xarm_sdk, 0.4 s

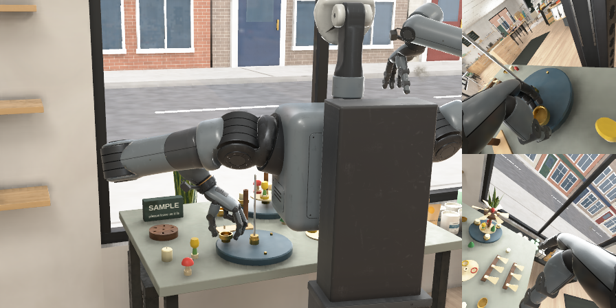R 492 -323 454, 0 0 -100, 100 0 0, 96, tips 17 -13 122, 29 106 123, 6 107 125, -18 107 121. L 458 186 47, -1 1 -100, 35 94 1, 46, tips 16 -16 124, 26 -78 124, 6 -78 125, -13 -42 59. Base. Camera -1096 447 670, 96 -17 -24, -17 -98 1
right.set_servo_cartesian([492.0, -323.4, 453.7, -180.0, 0.0, 89.9])
right.set_gripper_position(850)
right.move_thumb(16.8, -12.7, 121.9)
right.move_index(29.1, 106.0, 123.5)
right.move_middle(5.6, 106.9, 124.6)
right.move_ring(-18.0, 106.8, 121.1)
left.set_servo_cartesian([457.7, 186.2, 47.3, 179.7, -0.5, 159.5])
left.set_gripper_position(407)
left.move_thumb(16.5, -15.7, 123.5)
left.move_index(26.4, -78.4, 124.5)
left.move_middle(5.6, -78.0, 125.1)
left.move_ring(-13.4, -42.1, 59.4)
base.move(0.0, 0.0, 0.0)

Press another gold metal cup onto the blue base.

right.set_servo_cartesian([491.9, -323.1, 453.7, -180.0, 0.0, 89.9])
right.move_thumb(16.8, -12.6, 122.0)
left.set_servo_cartesian([457.3, 186.3, 49.3, 179.7, -0.5, 159.5])
left.set_gripper_position(437)
left.move_thumb(16.4, -12.4, 123.5)
left.move_index(26.3, -80.8, 124.5)
left.move_middle(5.6, -81.0, 124.6)
left.move_ring(-13.4, -40.8, 65.4)
